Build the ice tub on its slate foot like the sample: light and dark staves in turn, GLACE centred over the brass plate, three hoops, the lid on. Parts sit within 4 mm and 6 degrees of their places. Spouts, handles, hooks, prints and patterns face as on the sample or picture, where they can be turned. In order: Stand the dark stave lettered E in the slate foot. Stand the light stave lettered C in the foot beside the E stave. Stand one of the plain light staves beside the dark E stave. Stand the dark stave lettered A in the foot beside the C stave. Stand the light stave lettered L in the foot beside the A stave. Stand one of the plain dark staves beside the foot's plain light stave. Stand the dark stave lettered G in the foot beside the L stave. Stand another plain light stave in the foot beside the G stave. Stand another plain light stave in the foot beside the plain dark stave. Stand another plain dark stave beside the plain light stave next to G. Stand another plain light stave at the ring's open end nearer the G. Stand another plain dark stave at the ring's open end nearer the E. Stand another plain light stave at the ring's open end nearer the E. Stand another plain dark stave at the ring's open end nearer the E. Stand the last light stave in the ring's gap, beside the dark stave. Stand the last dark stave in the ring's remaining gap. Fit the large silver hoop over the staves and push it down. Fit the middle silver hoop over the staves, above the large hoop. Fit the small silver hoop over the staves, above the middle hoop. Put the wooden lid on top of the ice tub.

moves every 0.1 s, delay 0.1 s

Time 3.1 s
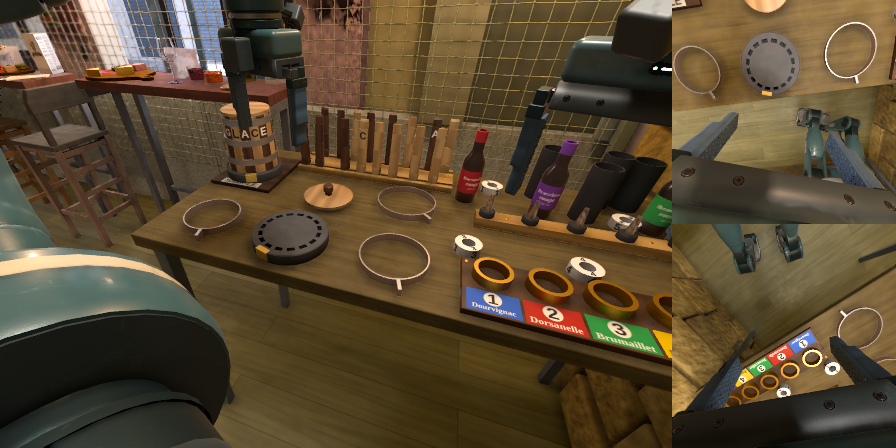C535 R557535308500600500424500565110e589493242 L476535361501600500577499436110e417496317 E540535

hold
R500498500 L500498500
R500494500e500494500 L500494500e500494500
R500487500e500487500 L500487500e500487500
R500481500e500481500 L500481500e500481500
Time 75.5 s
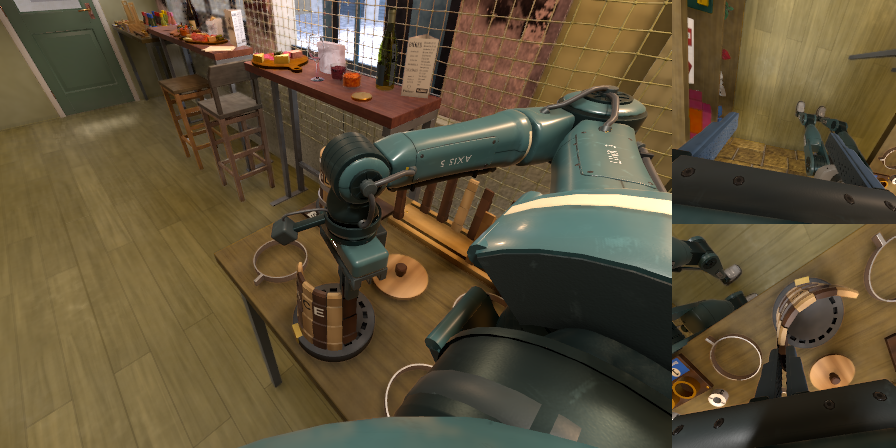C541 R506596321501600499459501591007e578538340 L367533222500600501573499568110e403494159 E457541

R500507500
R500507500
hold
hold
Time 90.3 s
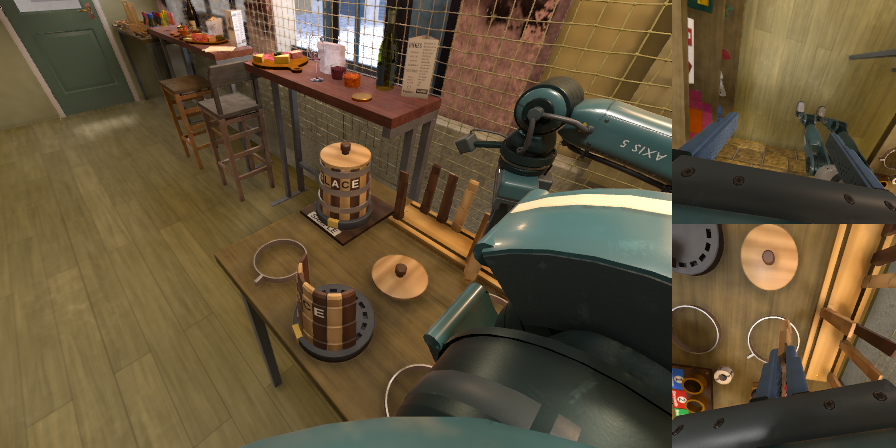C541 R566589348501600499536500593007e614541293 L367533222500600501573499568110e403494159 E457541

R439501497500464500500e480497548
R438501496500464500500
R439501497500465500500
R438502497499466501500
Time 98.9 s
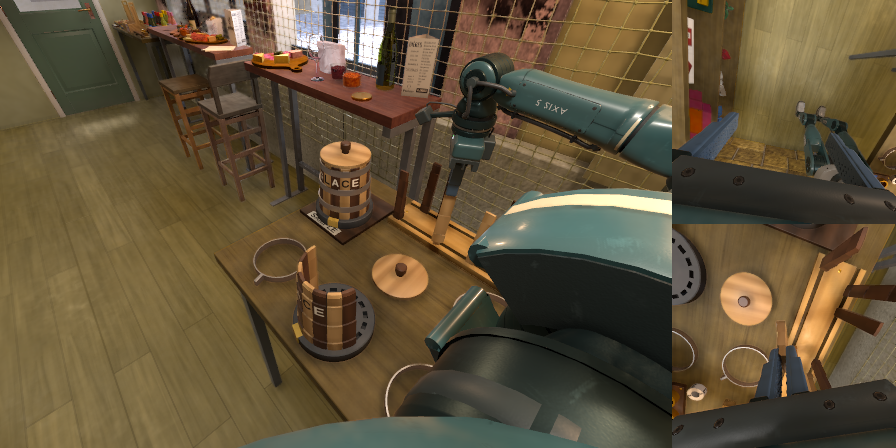C541 R557588375501600501523499597007e603538316 L367533222500600501573499568110e403494159 E457541

R457503456498463501500e498501503
R457502456498464500500e494499507
R458502456499466500500e491499512
R458503455499468500500e487498516
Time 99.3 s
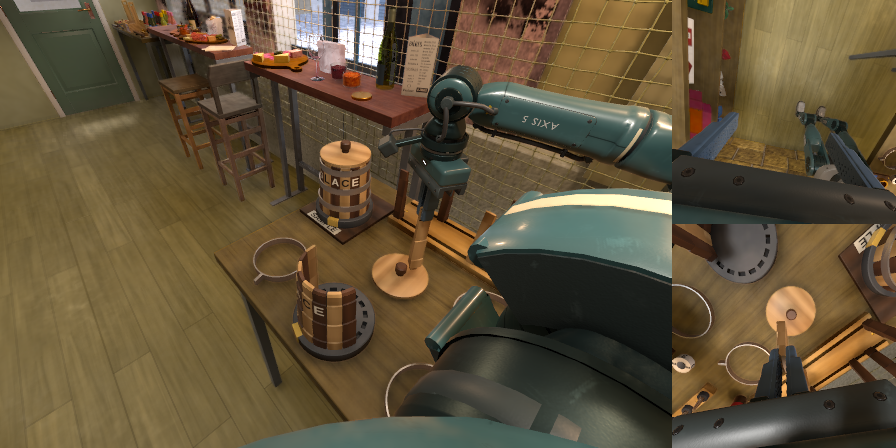C541 R539588356501600500471500596007e603538317 L367532222500600501573499568110e403494159 E457541

R458505455499471500500e482498522
R459507456499474500500
R462509460499481501500
R469510467499491501500
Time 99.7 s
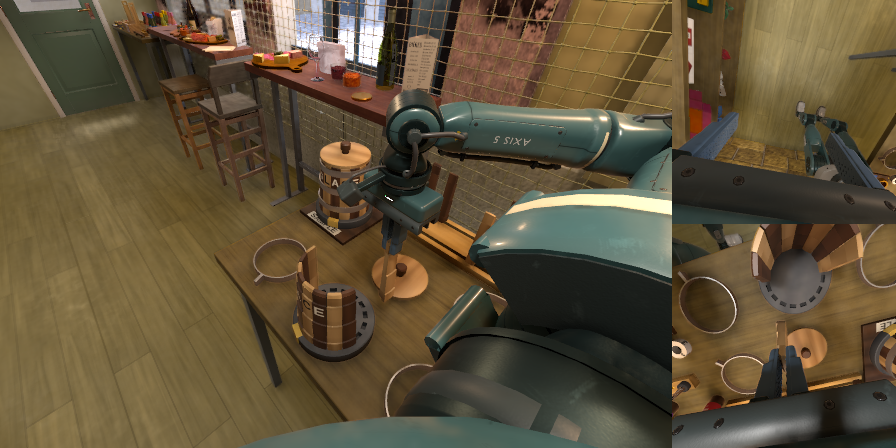C541 R522590337502600500433501574007e595538327 L367533222500600501573499568110e403494159 E457541

R477510476
R484508484
R490505489
R496502495
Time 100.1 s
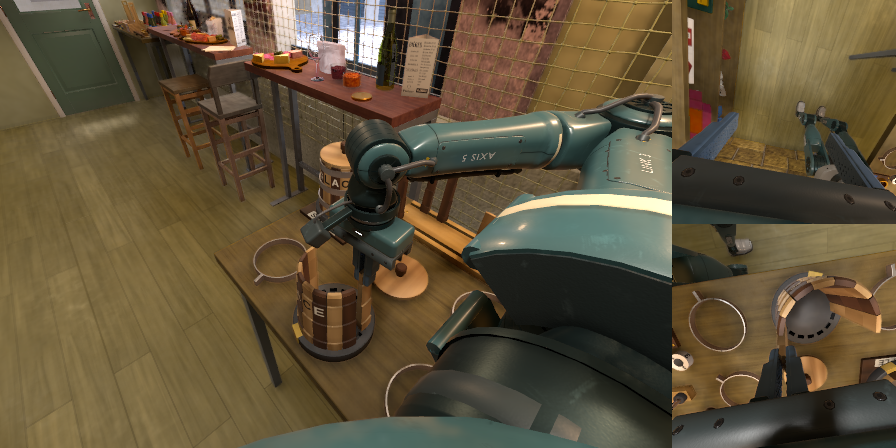C541 R512594326501600500427501569007e585538336 L367533222500600501573499568110e403494159 E457541

hold
hold
hold
hold
R500502500
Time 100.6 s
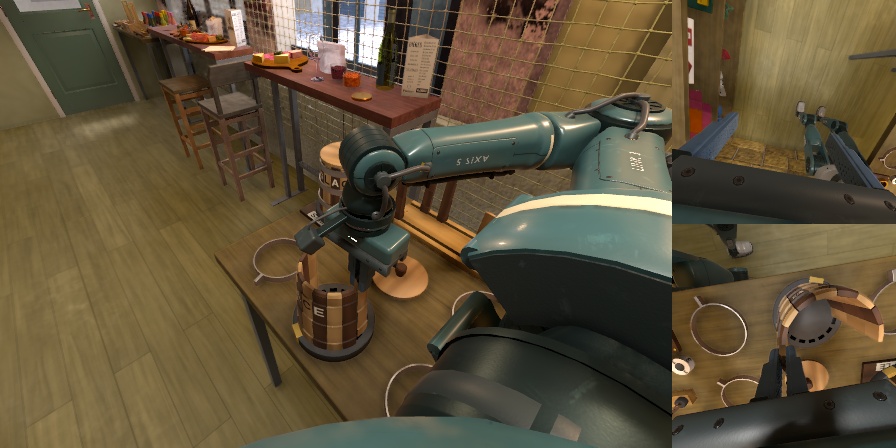C541 R511595325501600499427501569007e584539336 L367533222500600501573499568110e403494159 E457541

R500504500
R500505499
R500506499
R499507500
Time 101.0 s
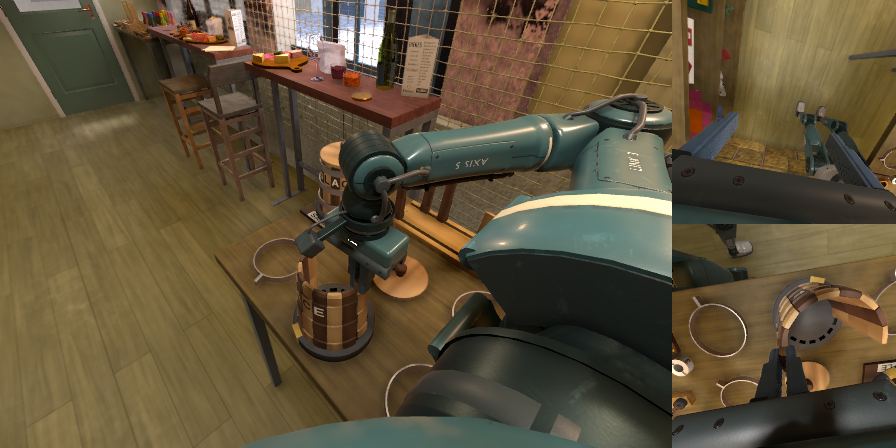C541 R511597324501600499427501569007e584539337 L367533222500600501573499568110e403494159 E457541

R499506500
R500504500
hold
hold
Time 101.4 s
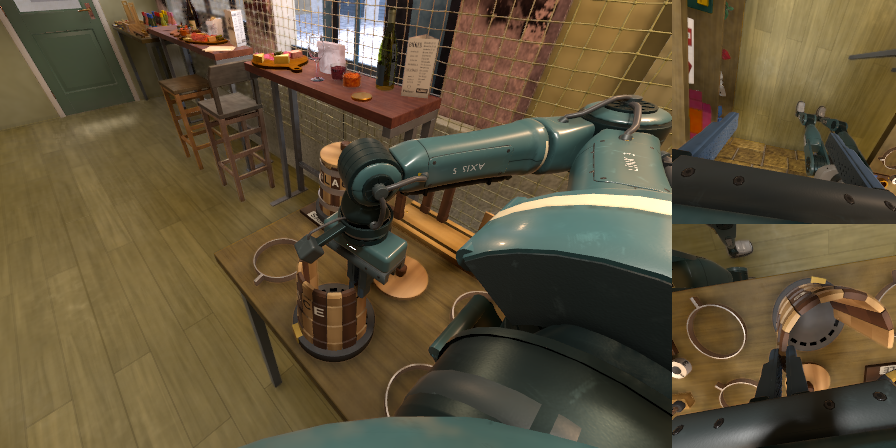C541 R510598324501600499427501569007e584539337 L367533222500600501573499568110e403494159 E457541

hold
R500506501
R500510501
R500509500
R501505500500500500519
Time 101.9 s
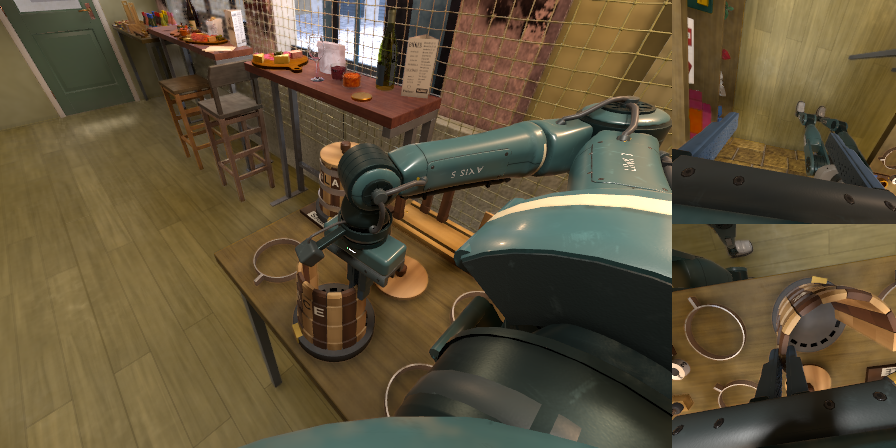C541 R510600325501600499427501569007e584540337 L367533222500600501573499568110e403494159 E457541

R501502500
R500499501
hold
hold
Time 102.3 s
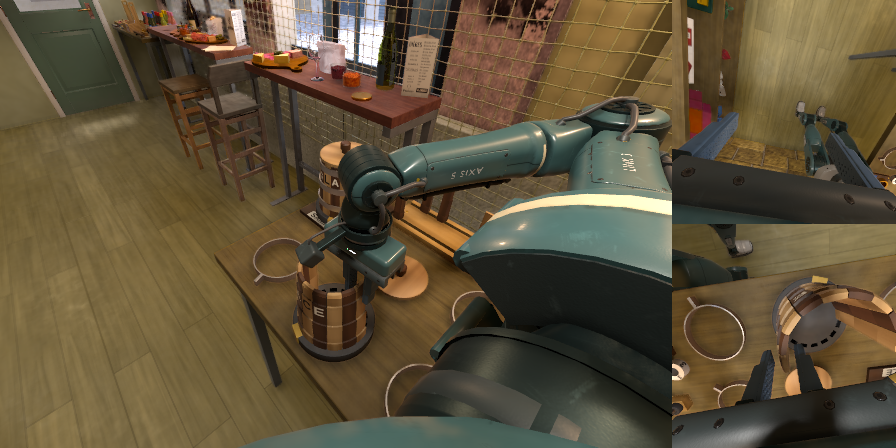C541 R510600324501600499427501569026e584540337 L367533222500600501573499568110e403494159 E457541

hold
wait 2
R500488500
R502476503500501500500
R507469518500506500500
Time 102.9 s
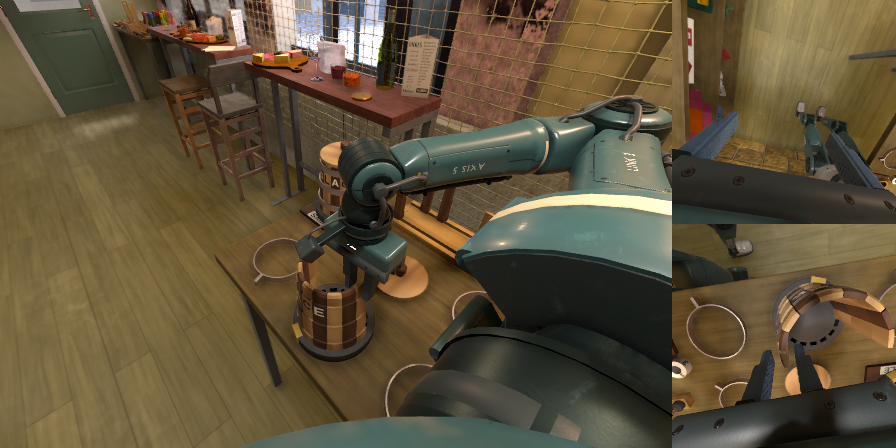C541 R510597325501600499427501569026e584539337 L367533222500600501573499568110e403494159 E457541

R513469535500513500500
R518478548500521500500
R521489556500528500500
R523497559500532500500
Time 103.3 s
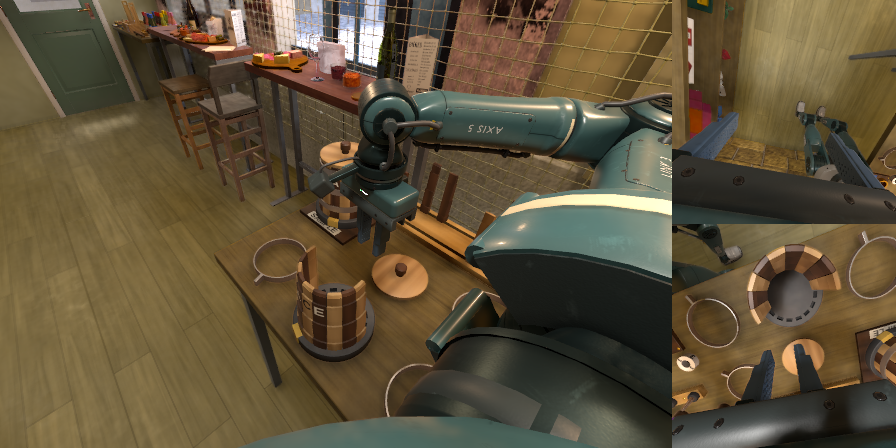C541 R516586341500600499445501584026e589538333 L367533222500600501573499568110e403494159 E457541

R523500559501535499500
R523501559501537499500
R521502559501537500500
R521502560501538500500
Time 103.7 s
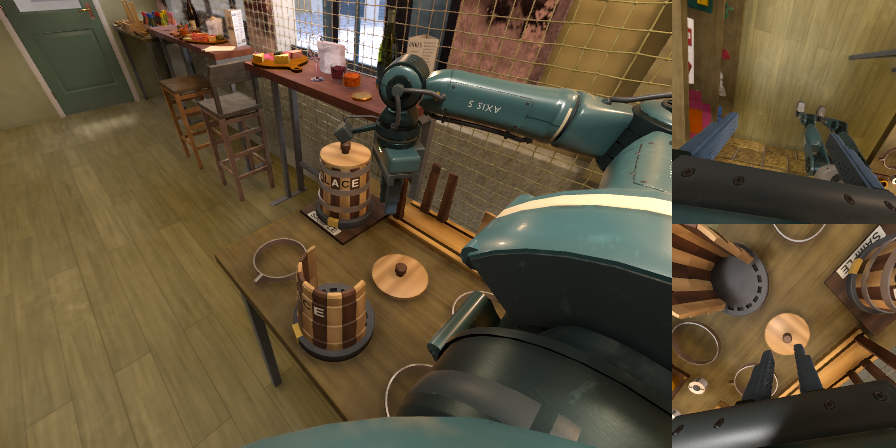C541 R526586366501600499494501600026e591538331 L367533222500600501573499568110e403494159 E457541

R522502560501538500500
R522503559501535499500e483496514 Le500500500
R521504559501533499500
R520507559501530500500
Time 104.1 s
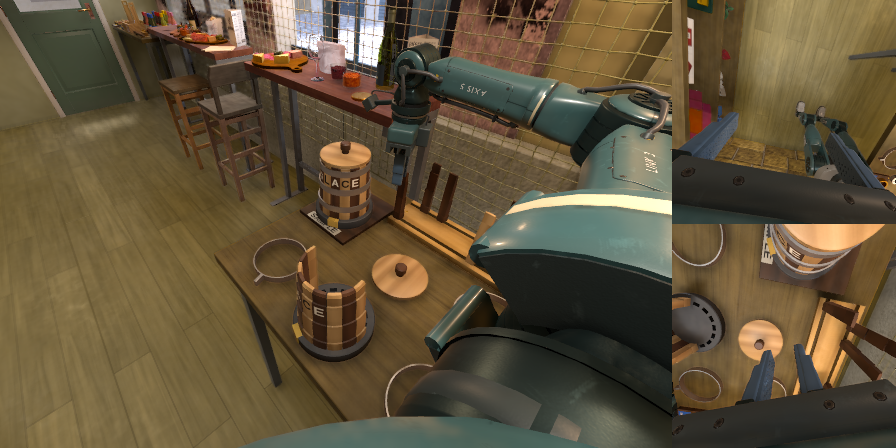C541 R536587391501600499546501589026e586537335 L367533222500600501573499568110e403494159 E457541

R520516555501525500500
R515525542501515499500
R509531527501506499500
R503529512
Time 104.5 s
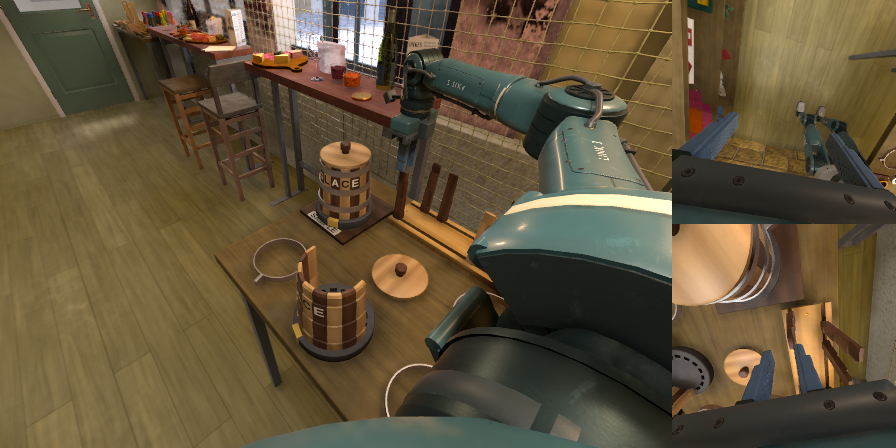C541 R543594411500600498571501570026e574537343 L367533222500600501573499568110e403494158 E457541

R501523504
R499513501
hold
R500501500
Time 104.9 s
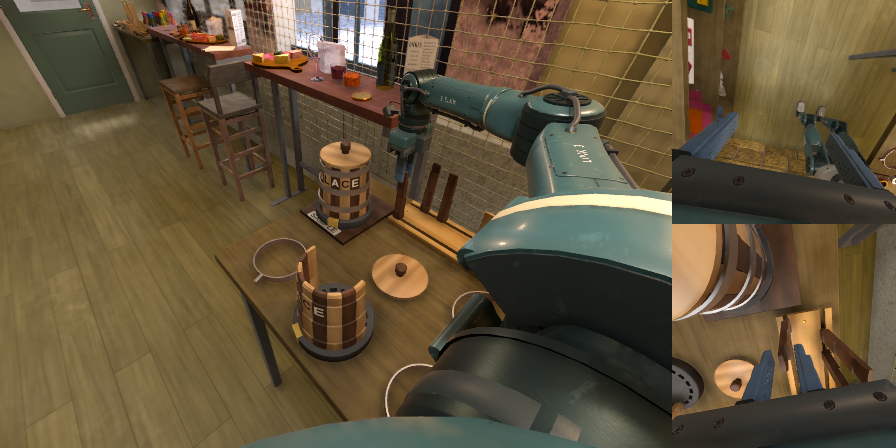C541 R544602413501600499571500570026e571540344 L367533222500600501573499568110e403494159 E457541

hold
hold
hold
R500500500500500500474
hold
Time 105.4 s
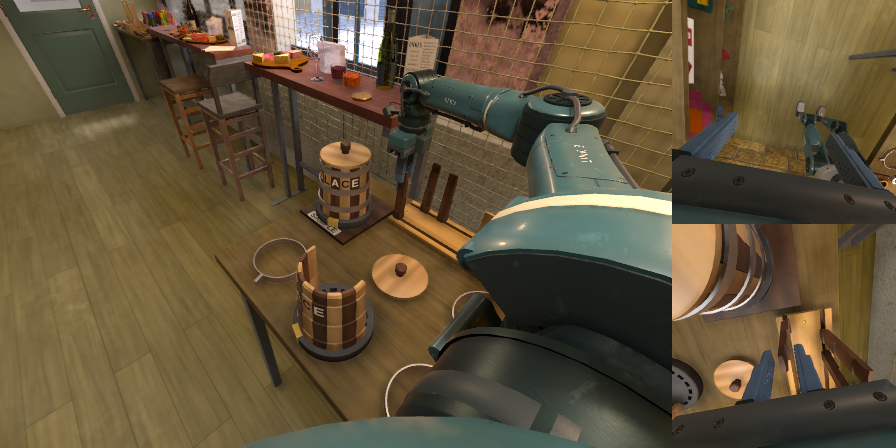C541 R544602413501600499571500570026e571540344 L367533222500600501573499568110e403494159 E457541

hold
hold
hold
hold
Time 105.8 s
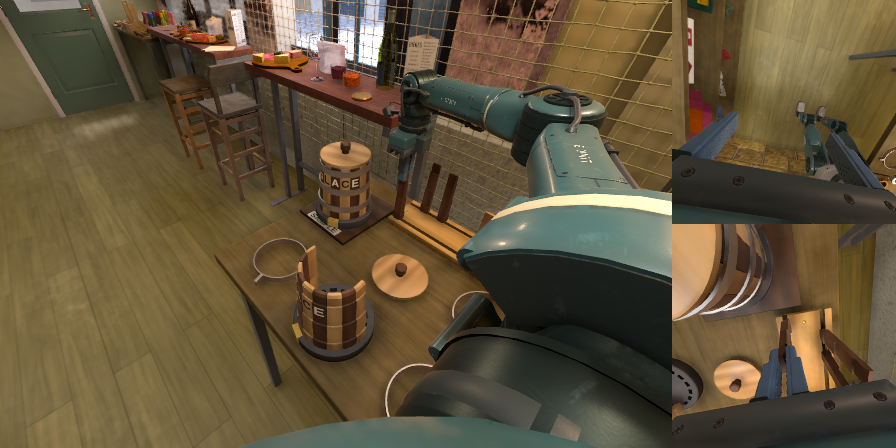C541 R544602413501600499571500570007e571540344 L367533222500600501573499568110e403494159 E457541

R500495500
R499485500
R496474495500499500500
R490466487500497500500
R481470475500491500500
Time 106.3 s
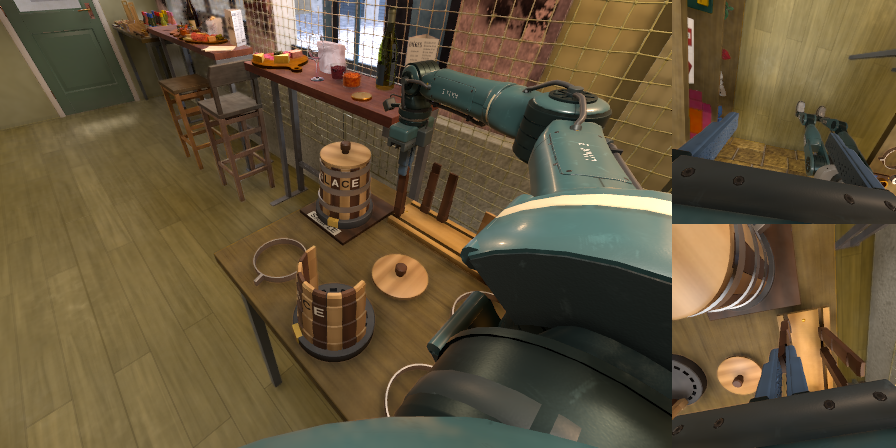C541 R543597412501600499571500571007e572538344 L367533222500600501573499568110e403494158 E457541

R472483462500482500500
R467495453500474500500
R464500450499468500500
R463502449499465500500
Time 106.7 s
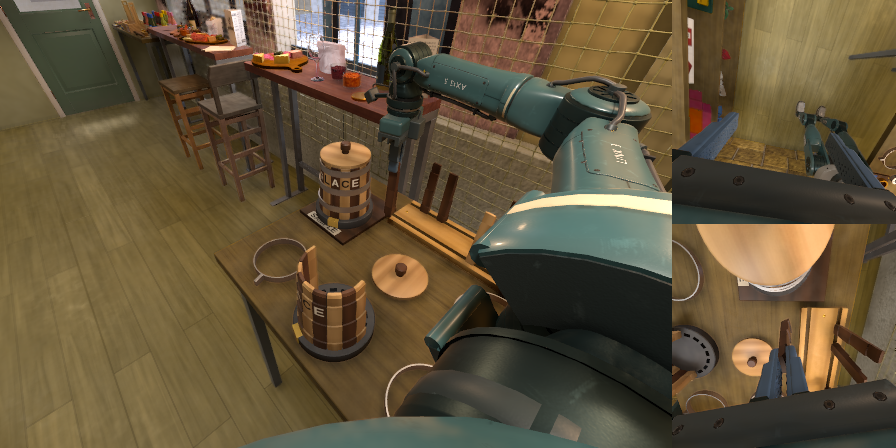C541 R532588398501600501552499586007e579537340 L367533222500600501573499568110e403494159 E457541

R463503449499463500500
R464504450499464500500
R464504450499465500500e493498503
R463505450499467500500e489497506
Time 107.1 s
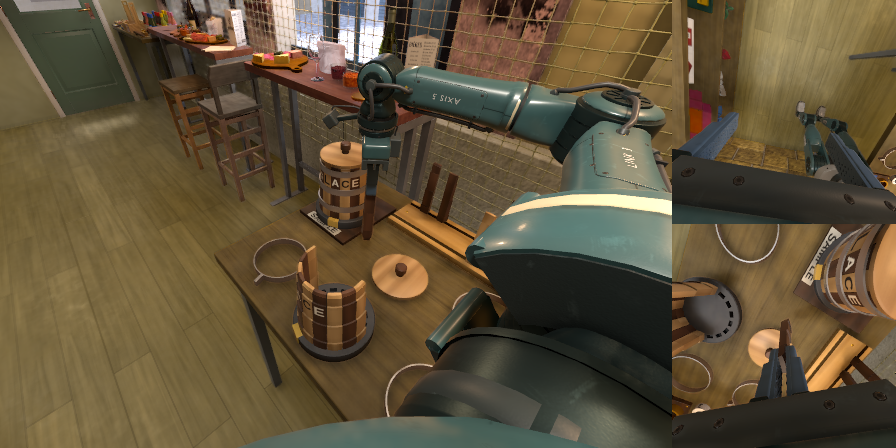C541 R517589377501600500502500600007e581538339 L367533222500600501573499568110e403494159 E457541

R462507451499471500500e483499509
R465509457499479500500e480500511
R471510467499490500500
R478510475
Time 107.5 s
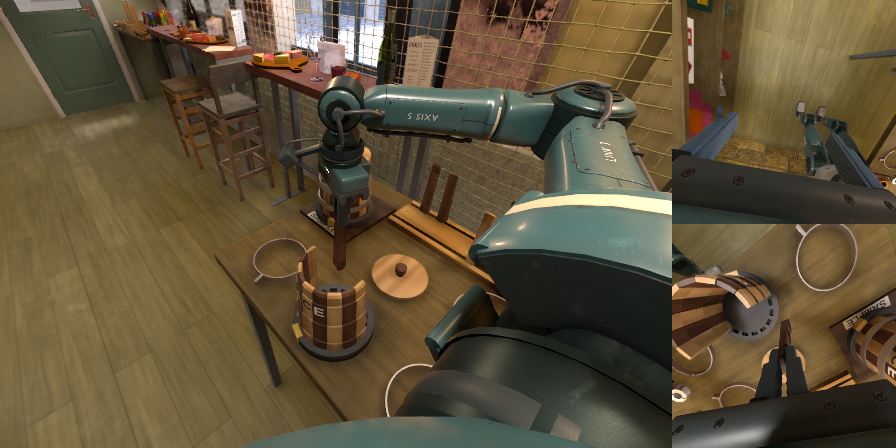C541 R502592356501600500461500592007e575537342 L367533222500600501573499568110e403494159 E457541

R484509482
R490505489
R495502495
hold
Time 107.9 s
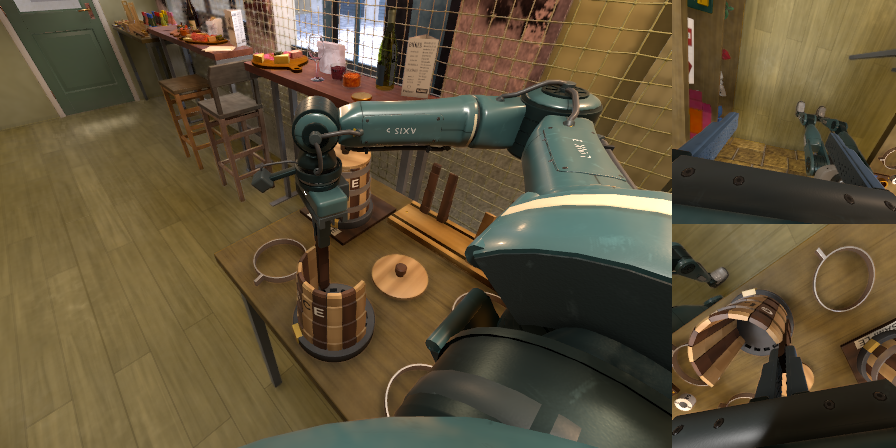C541 R494595348501600499459501591007e568538345 L367533222500600501573499568110e403494159 E457541

hold
hold
hold
R500502500
R499504500
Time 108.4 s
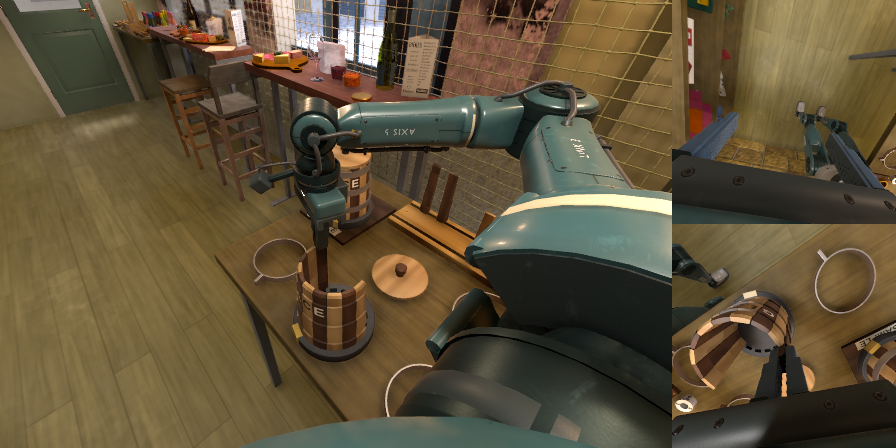C541 R494595348501600499459501591007e568538345 L367533222500600501573499568110e403494159 E457541

R499506500
R500506500
R500507500
R500507500
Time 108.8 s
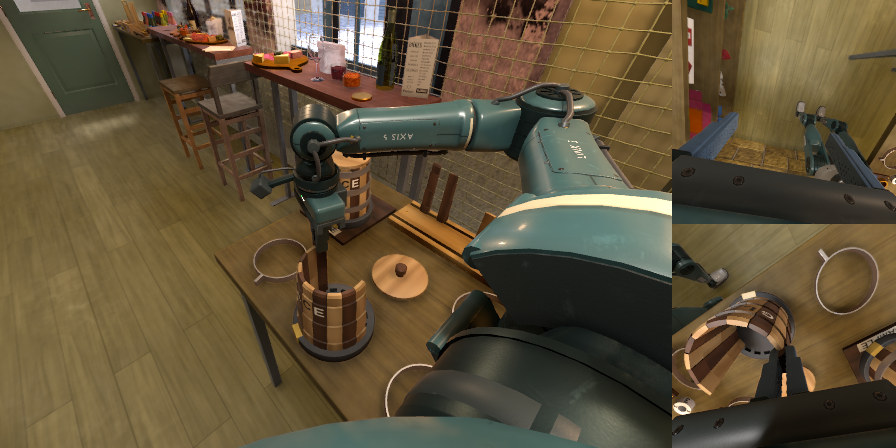C541 R494598348501600499459501591007e568539345 L367533222500600501573499568110e403494159 E457541

hold
hold
hold
R500507501
R500511500
